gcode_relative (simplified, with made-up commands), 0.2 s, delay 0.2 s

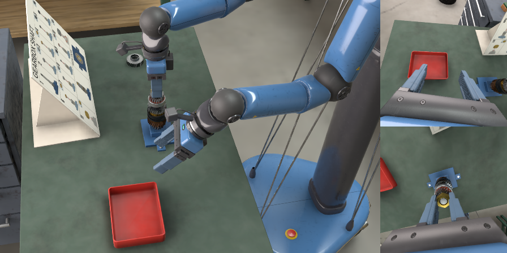R 585 61 178, 0 0 -100, -11 -99 0, 27. L 614 309 188, 66 -11 -74, -17 -99 0, 74. Base. Camera 740 1128 1155, -16 -67 -72, -98 21 3

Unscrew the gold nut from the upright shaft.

T1 G91 G1 X0.0 Y0.0 Z0.0 A0.0 B0.0 C1.3 S41.0
